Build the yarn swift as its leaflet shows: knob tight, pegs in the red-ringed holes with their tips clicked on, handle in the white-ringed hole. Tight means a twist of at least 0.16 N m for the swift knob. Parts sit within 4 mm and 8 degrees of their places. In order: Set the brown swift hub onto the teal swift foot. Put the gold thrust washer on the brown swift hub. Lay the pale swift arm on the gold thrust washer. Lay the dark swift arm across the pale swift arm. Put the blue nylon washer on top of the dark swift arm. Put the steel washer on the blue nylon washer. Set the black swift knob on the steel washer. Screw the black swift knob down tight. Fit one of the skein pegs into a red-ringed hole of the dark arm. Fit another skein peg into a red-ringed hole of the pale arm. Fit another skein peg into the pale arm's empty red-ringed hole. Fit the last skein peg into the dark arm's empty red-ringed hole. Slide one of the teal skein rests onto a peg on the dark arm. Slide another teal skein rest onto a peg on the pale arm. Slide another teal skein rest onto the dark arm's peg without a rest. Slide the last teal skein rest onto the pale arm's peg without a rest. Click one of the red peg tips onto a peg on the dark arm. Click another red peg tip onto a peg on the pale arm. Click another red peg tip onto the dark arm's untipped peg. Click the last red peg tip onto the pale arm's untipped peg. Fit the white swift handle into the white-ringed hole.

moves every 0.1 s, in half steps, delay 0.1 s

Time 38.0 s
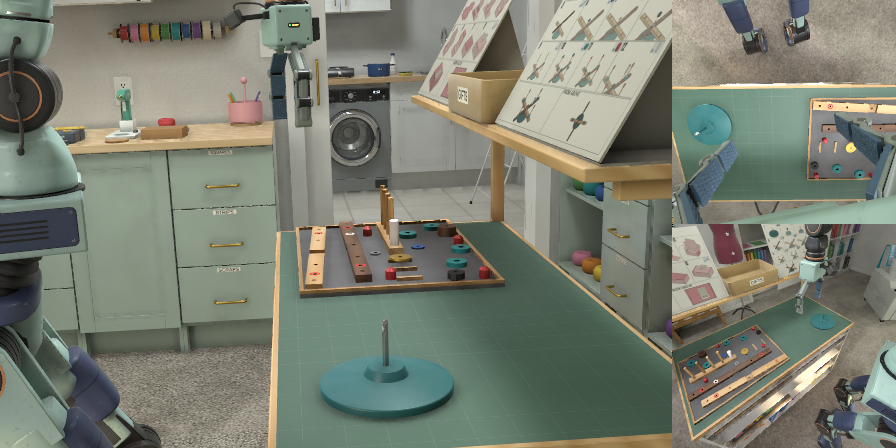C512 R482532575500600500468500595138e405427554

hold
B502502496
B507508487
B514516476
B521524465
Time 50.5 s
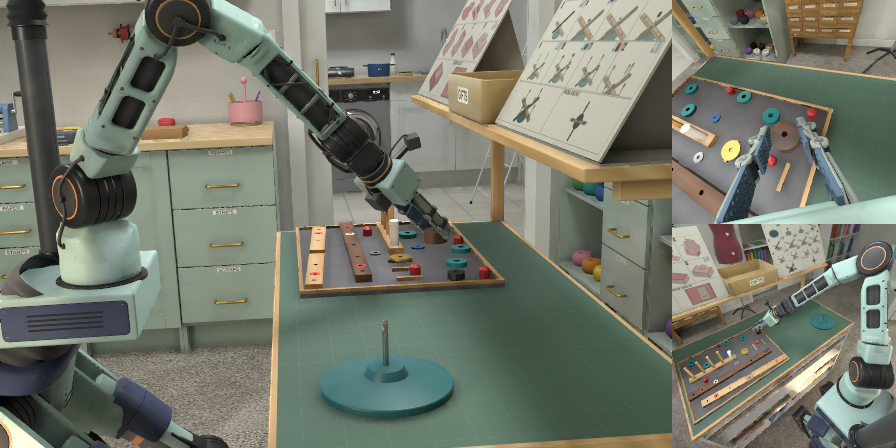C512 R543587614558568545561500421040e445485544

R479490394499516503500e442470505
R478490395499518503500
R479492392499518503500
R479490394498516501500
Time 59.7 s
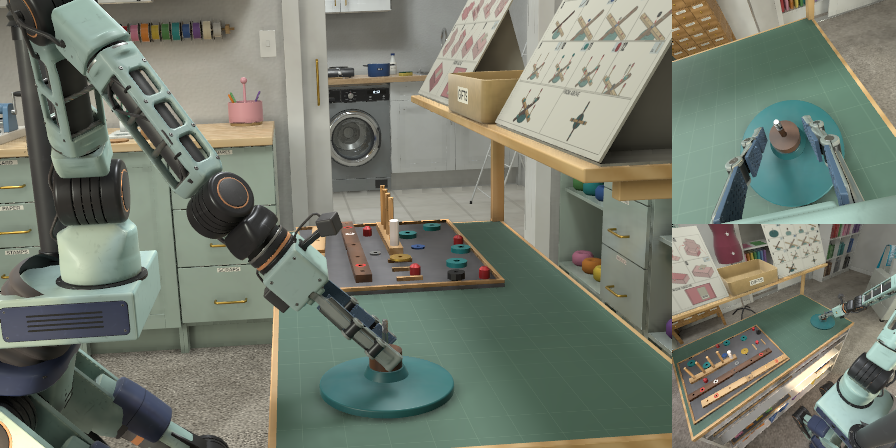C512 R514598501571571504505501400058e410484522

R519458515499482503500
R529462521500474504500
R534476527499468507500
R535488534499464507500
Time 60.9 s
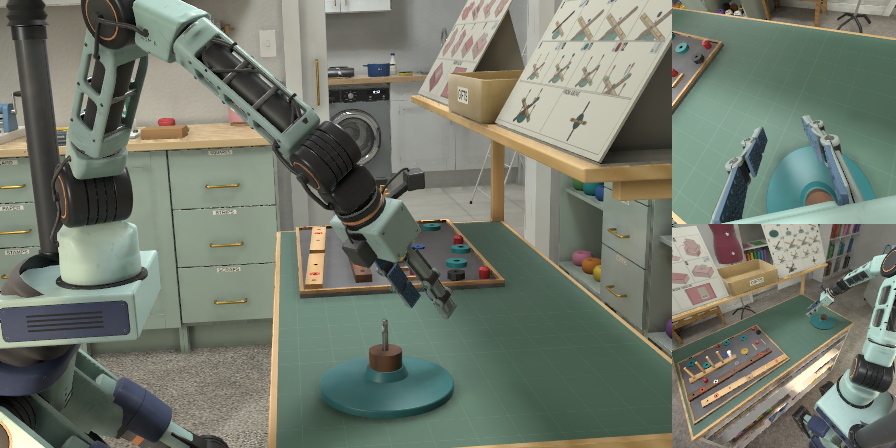C512 R531590524544580541568500427058e433487528

R514502567492464506500
R510500573492464506500
R508498577490466507500
R505496580489466505500
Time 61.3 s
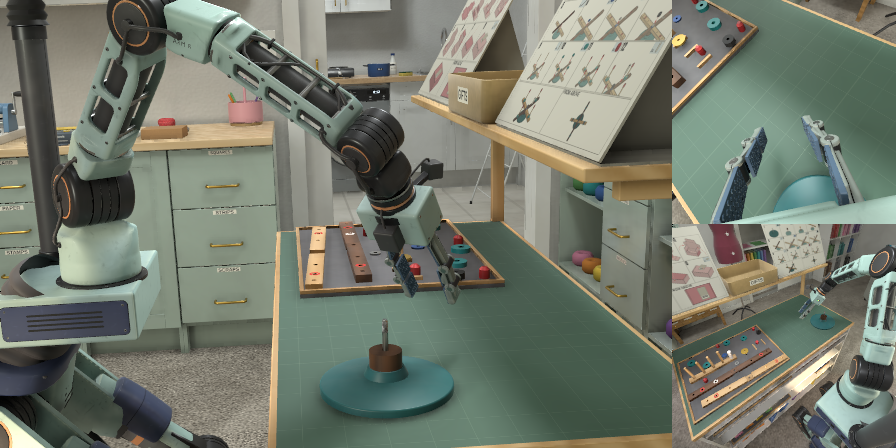C512 R534590539528584546585500447058e440489530

R503494589489464505500
R499494590489464505500
R498494593488466504500
R496494594487466502500e519496537
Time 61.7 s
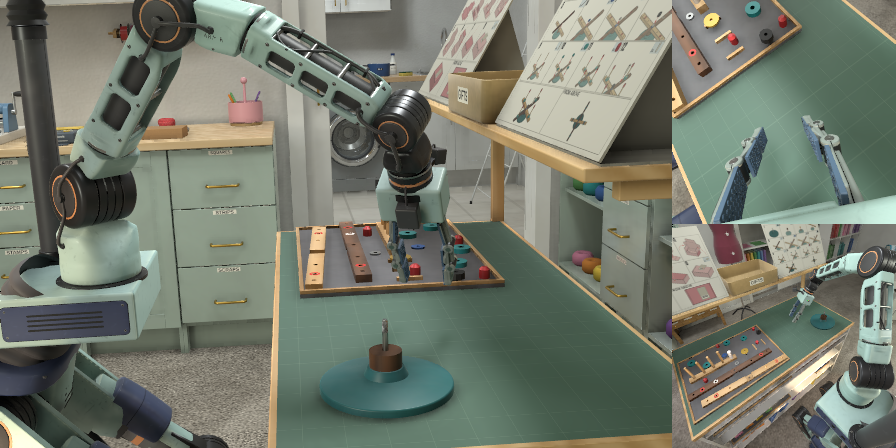C512 R534589560511589544597500475058e448488541

R495494597487464502500
R495494595487466502500
R495494597487466502500
R495496597487466500500
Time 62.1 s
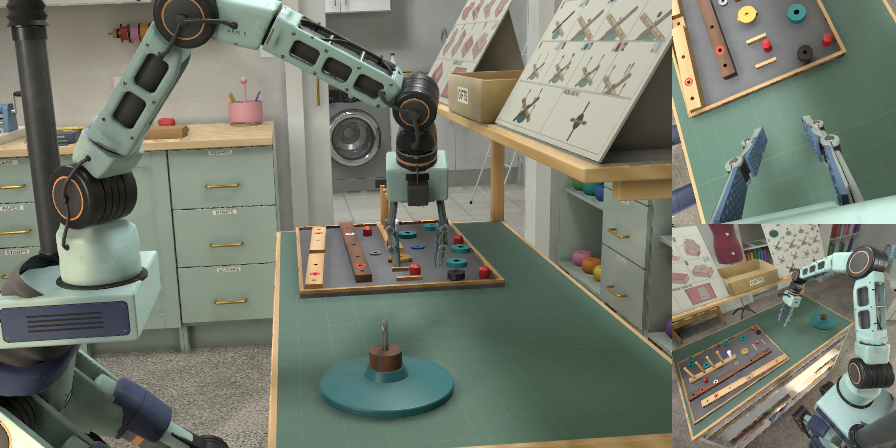C512 R532588579501593537600500498058e451487548

R497498591488466499500
R498500589488466499500
R499502586487466497500
R500504588489464497500e525512541
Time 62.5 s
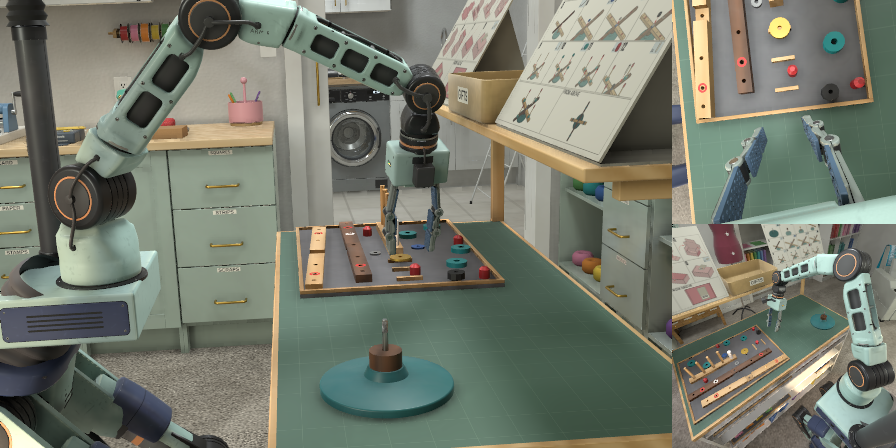C512 R531588601492596525596501527058e457489562

R501504585491464496500e526516538
R502510580490466494500e526518543
R502512580490466494500
R503514577490464494500
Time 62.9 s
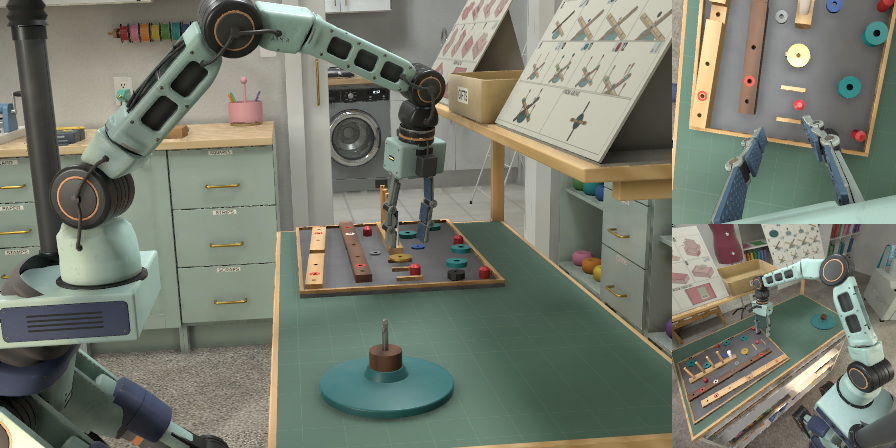C512 R531589616491598516587500549058e462491568

R504518574492464493500
R502522571492466493500
R501526569491466491500
R501532569493464490500
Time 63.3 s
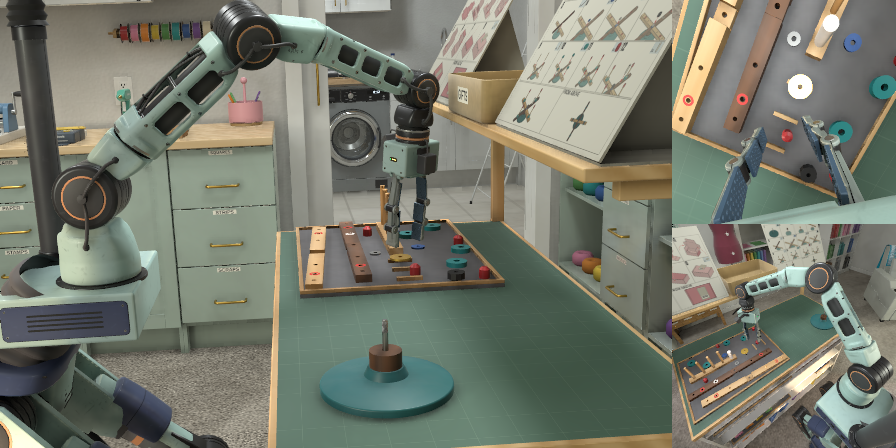C512 R531593632492599507571501570058e467496579

R501536569494464492500
R499538564495466491500
R499534550495474491500
R498526535497482495500
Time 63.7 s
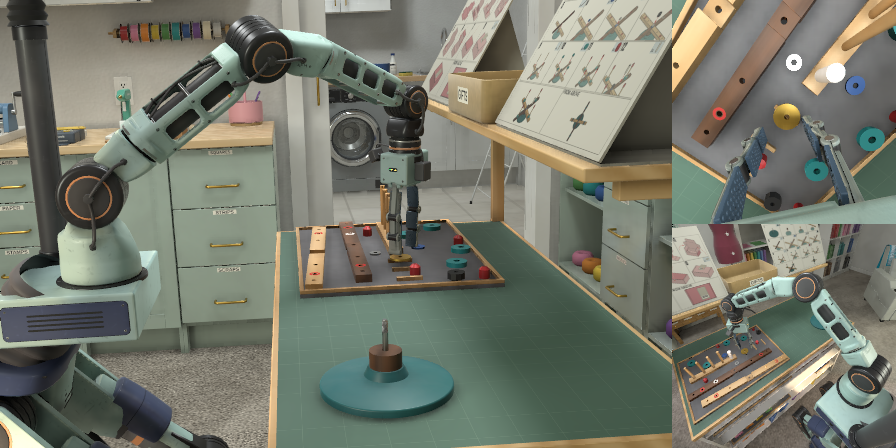C512 R531601646497600501551500586058e470502590

R500514518500490496500
R500504504
hold
hold
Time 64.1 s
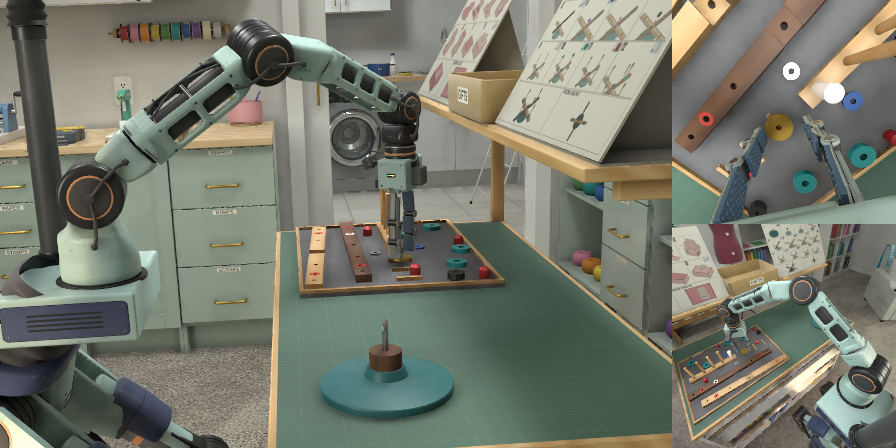C512 R531604650500600500545500589058e470504593

R495504496
R493506490501500502500e503500487
R495508491e505502488
hold
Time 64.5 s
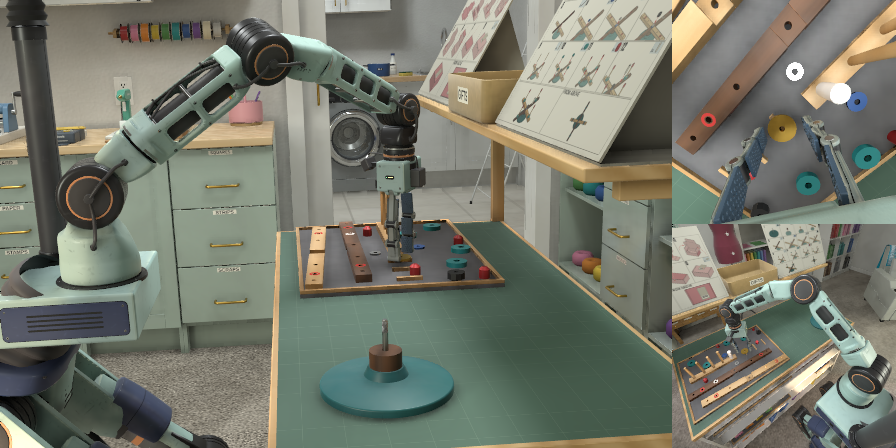C512 R530605648499600501545500589058e471504592

R500506500
hold
R500504500
R500502500500500500472
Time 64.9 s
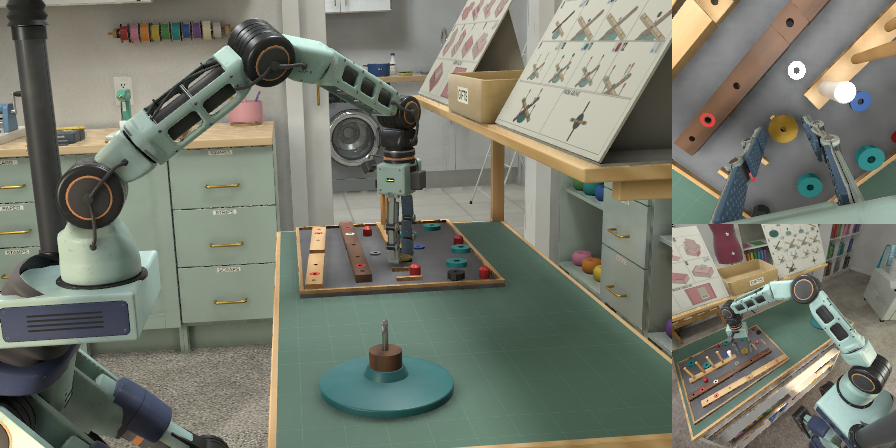C512 R530606648499600501545500589058e471504592

hold
hold
hold
hold
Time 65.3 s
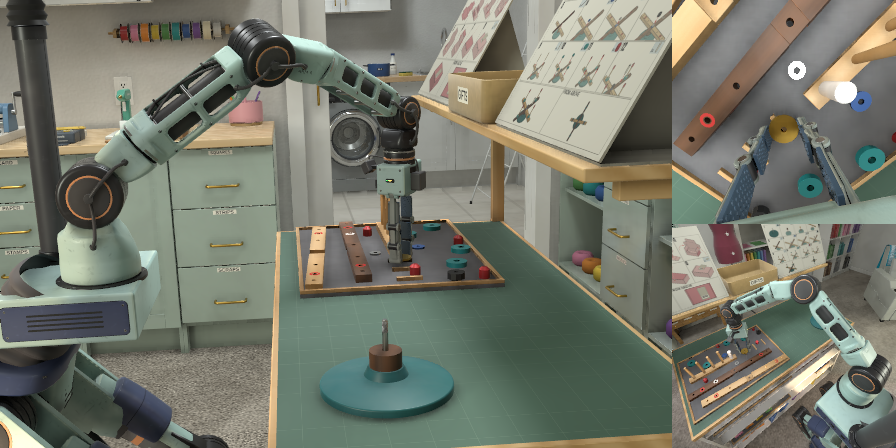C512 R530606648499600501545500589042e471504592

hold
hold
hold
R498480492
R496460479
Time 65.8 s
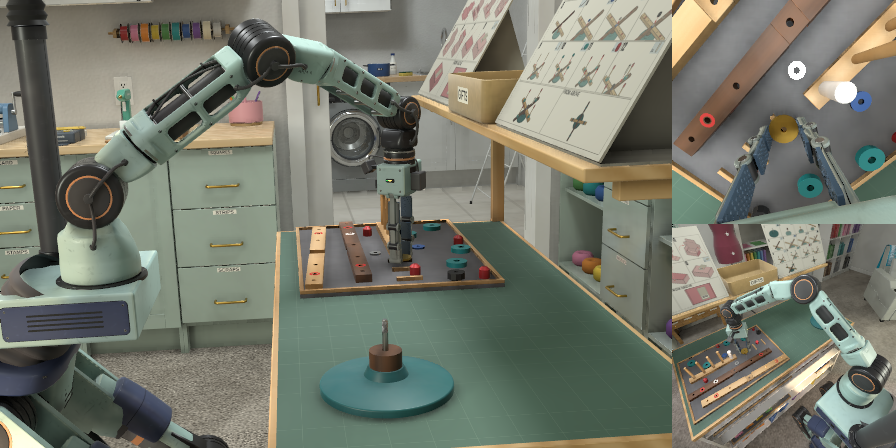C512 R530606648499600501545500589041e470503591

R491444451
R485444422
R482450404499502503500
R481460397499502503500
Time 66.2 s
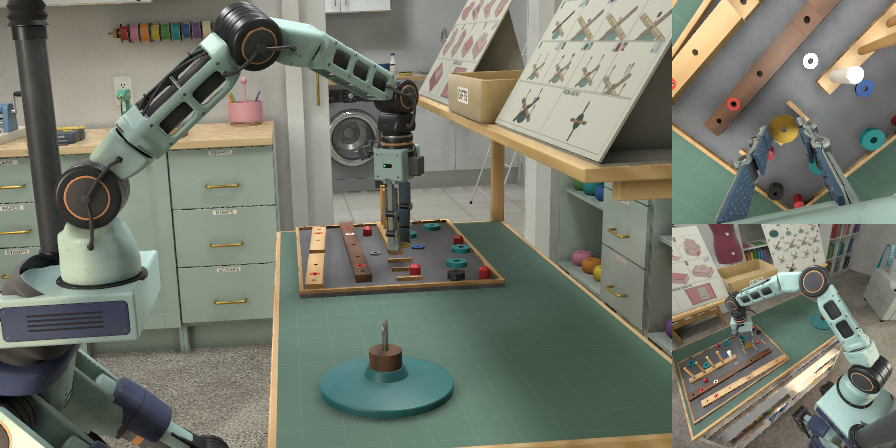C512 R528596638500600501545499589041e465495584

R480472396e460462440
R480474391
R482478390
R480480391499502503500
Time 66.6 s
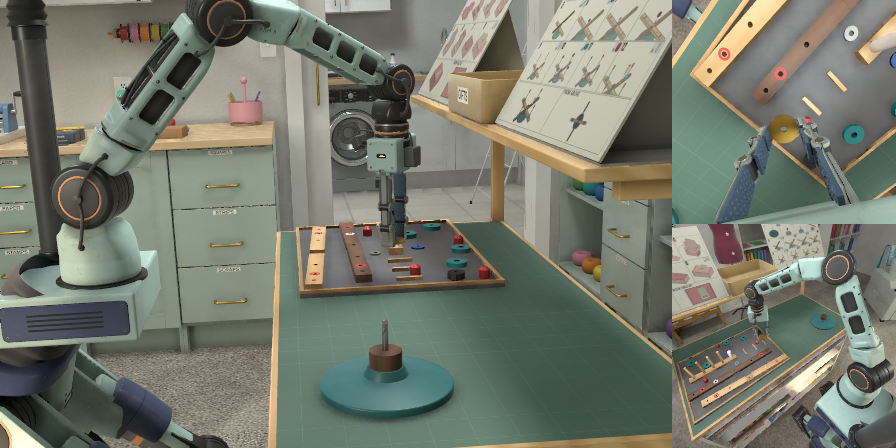C512 R524588612499600501546499589041e453484569

R481482393
R481484388
R480486391
R481486393e464486465
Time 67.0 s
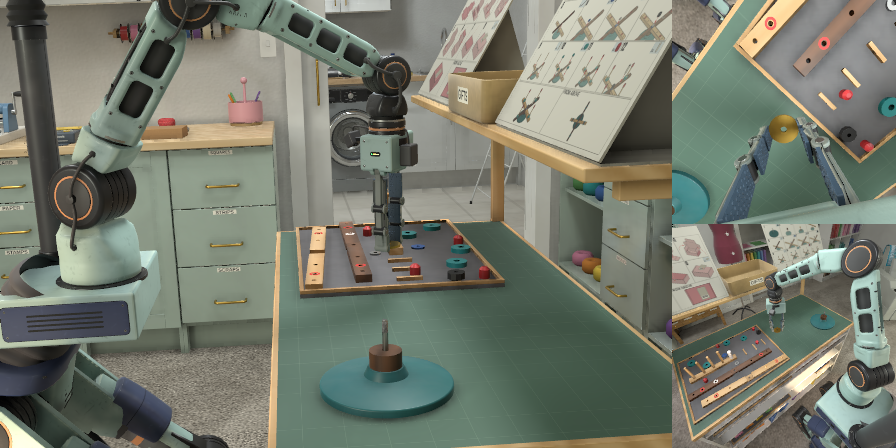C512 R521585591499600501547499588041e446480563

R482486390
R481486388
R481486393500502500500
R483486392
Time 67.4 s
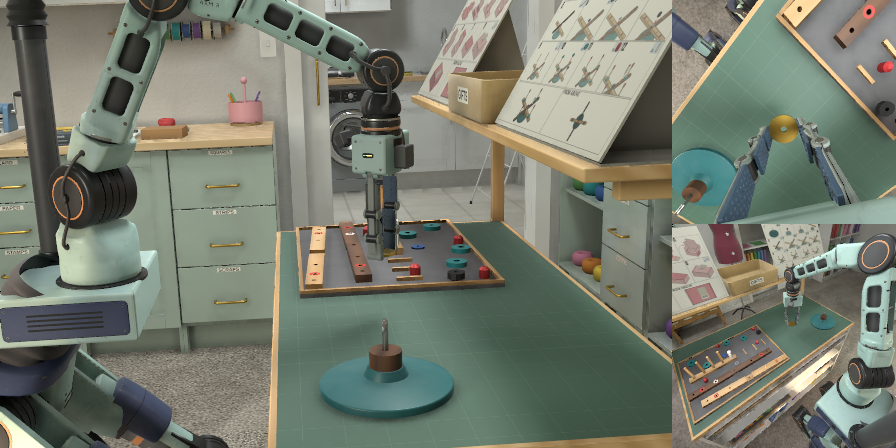C512 R517581565499600502547499588041e436477555

R484486389
R484486389
R485488391
R487490390e493510463
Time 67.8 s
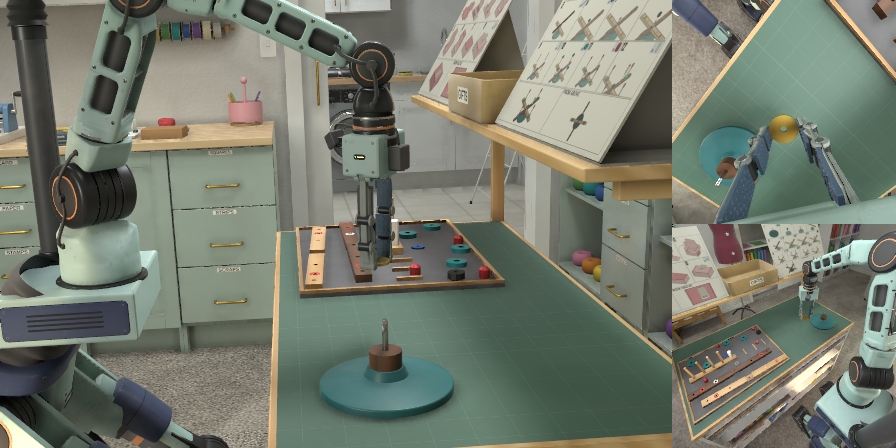C512 R514579544499600502548499588041e433476551

R490496388e496514457
R495502390497498499500e504518455
R502514394
R507524395497498499500
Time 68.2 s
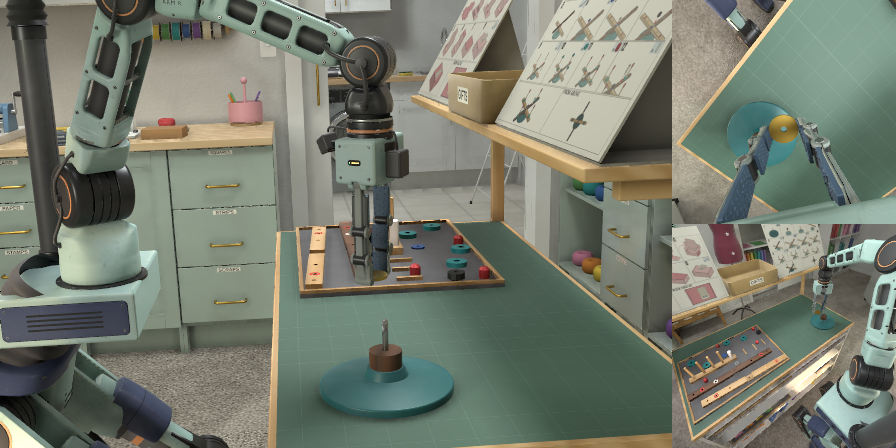C512 R512578520499600502547499588041e433480542

R509528417499498498500
R509524444499496498500
R507512474
R504504494497500499500
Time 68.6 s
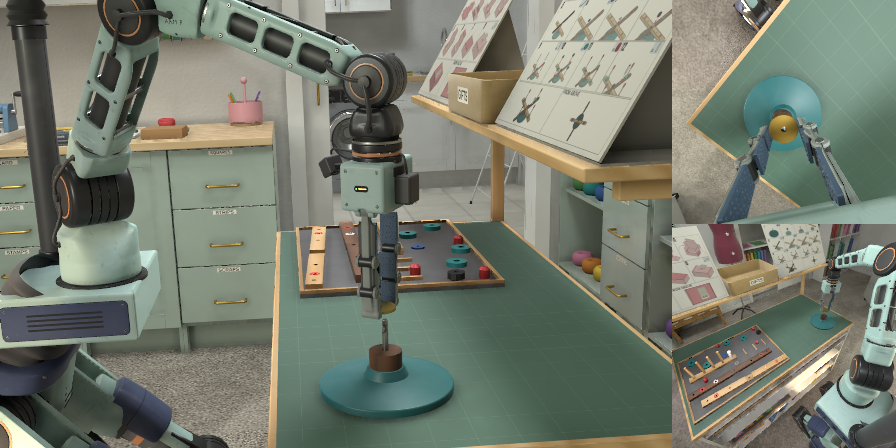C512 R514583502499600502545499589041e437486532

hold
hold
R502502499
R504502500
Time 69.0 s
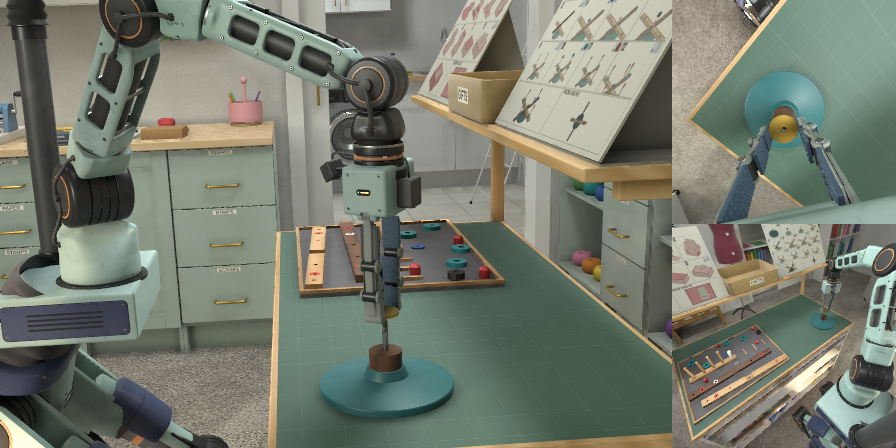C512 R515583501500600501545500589041e437486532

R504504500
R503504501
R500512500
R500518500
